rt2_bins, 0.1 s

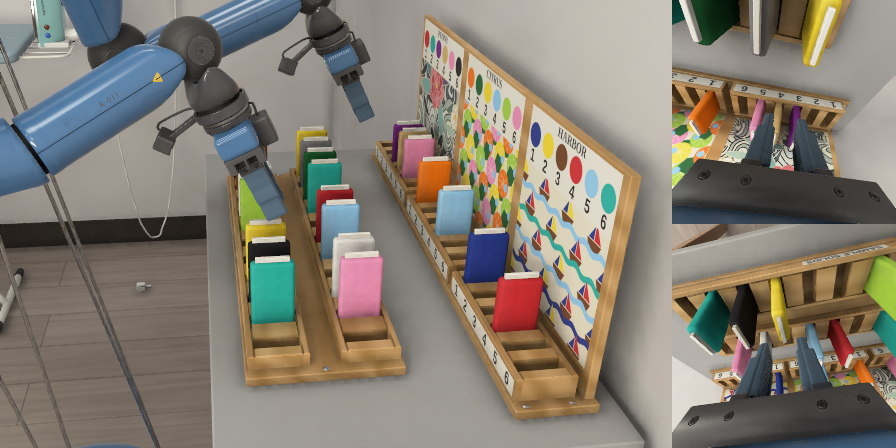R 395 -118 983, 43 0 -91, 1 100 0, 33. L 584 234 990, 42 0 -91, 0 100 0, 27. Base. Camera 313 -1052 1412, 16 88 -44, 99 -16 3

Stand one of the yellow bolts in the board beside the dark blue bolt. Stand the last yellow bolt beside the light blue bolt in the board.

0 128 128 128 128 128 128 167 114 131 127 128 128 128 172 128 128 128
